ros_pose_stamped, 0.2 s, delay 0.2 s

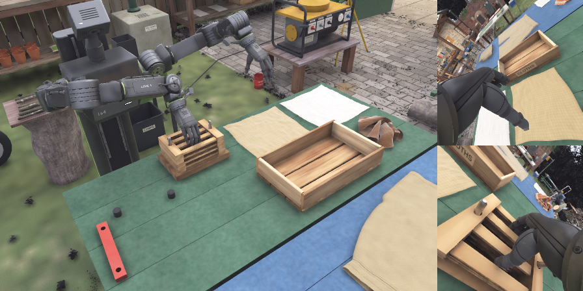R 468 144 102, -1 -2 -100, 100 -3 -1, 64, tips 13 2 104, 18 79 105, 3 78 105, -10 78 102, -23 74 92. L 477 455 251, 0 -1 -100, -98 -21 0, 81, tips 13 10 103, 18 -89 104, 3 -90 105, -11 -90 102, -24 -88 86. Base. Camera 1412 -368 858, -66 44 -60, 59 80 -6
right_pose: {position: {x: 0.4680, y: 0.1444, z: 0.1018}, orientation: {x: 0.719, y: 0.695, z: -0.009, w: 0.004}}
right_gripper: {position: 0.0643}
right_thumb: {thumb_x: 0.0133, thumb_y: 0.0016, thumb_z: 0.1044}
right_index: {index_x: 0.0181, index_y: 0.0785, index_z: 0.1052}
right_middle: {middle_x: 0.0028, middle_y: 0.0784, middle_z: 0.1053}
right_ring: {ring_x: -0.0102, ring_y: 0.0778, ring_z: 0.1016}
right_little: {little_x: -0.0227, little_y: 0.0741, little_z: 0.0919}
left_pose: {position: {x: 0.4769, y: 0.4551, z: 0.2509}, orientation: {x: 0.777, y: -0.629, z: 0.003, w: 0.003}}
left_gripper: {position: 0.0806}
left_thumb: {thumb_x: 0.0127, thumb_y: 0.0104, thumb_z: 0.1033}
left_index: {index_x: 0.0177, index_y: -0.0891, index_z: 0.1042}
left_middle: {middle_x: 0.0033, middle_y: -0.0896, middle_z: 0.1052}
left_ring: {ring_x: -0.0105, ring_y: -0.0901, ring_z: 0.1021}
left_little: {little_x: -0.0237, little_y: -0.0879, little_z: 0.0857}
base: {forward: 0.0000, left: 0.0000, turn_left: 0.000}

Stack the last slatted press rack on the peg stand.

right_pose: {position: {x: 0.4687, y: 0.1445, z: 0.1071}, orientation: {x: 0.719, y: 0.695, z: -0.009, w: 0.004}}
right_gripper: {position: 0.0460}
right_thumb: {thumb_x: 0.0139, thumb_y: 0.0224, thumb_z: 0.1035}
right_index: {index_x: 0.0171, index_y: 0.0686, index_z: 0.1062}
right_middle: {middle_x: 0.0034, middle_y: 0.0740, middle_z: 0.1054}
right_ring: {ring_x: -0.0102, ring_y: 0.0767, ring_z: 0.1016}
right_little: {little_x: -0.0227, little_y: 0.0771, little_z: 0.0909}
left_pose: {position: {x: 0.4774, y: 0.4551, z: 0.2506}, orientation: {x: 0.777, y: -0.629, z: 0.002, w: 0.004}}
base: {forward: 0.0003, left: 0.0002, turn_left: 0.000}
